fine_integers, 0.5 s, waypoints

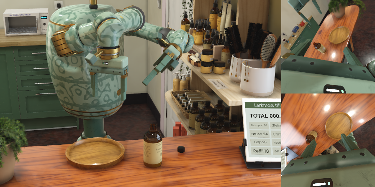R 366 -550 244, -1 -1 -100, -100 -6 1, 83. L 412 -296 237, -25 -87 -43, -59 49 -64, 110. Camera 930 -1665 698, -36 87 -34, 93 38 0
36640,-54990,24365,22786,-21448,68,8300,41213,-29603,23670,5677,-22064,12360,11000

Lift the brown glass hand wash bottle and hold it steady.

46061,-50797,20825,28879,-12142,188,6300,37043,-33170,15872,11685,-15832,12280,11000
